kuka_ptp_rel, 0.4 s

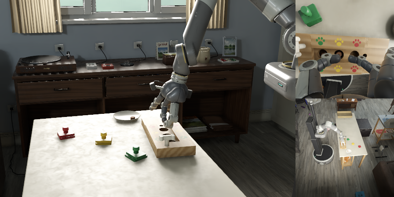R joints 44 46 45 127 99 -32 -18, 549 -26 66, 27 -1 -96, 14 -99 5, 20, tips 0 -24 157, 30 123 158, 0 19 159, -30 123 158. Torso joints 779. Base. Camera 676 1216 563, -5 -95 -30, -100 5 0

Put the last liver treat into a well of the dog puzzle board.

PTP_REL {A1 2.06, A2 1.87, A3 0.23, A4 -9.13, A5 18.32, A6 -7.60, A7 -5.04}
GRIP(21.0)
SET_index({index_x 0.0, index_y -0.3, index_z -0.5})
SET_middle({middle_x 0.0, middle_y 2.2, middle_z 1.1})
SET_torso({t1 -0.8})
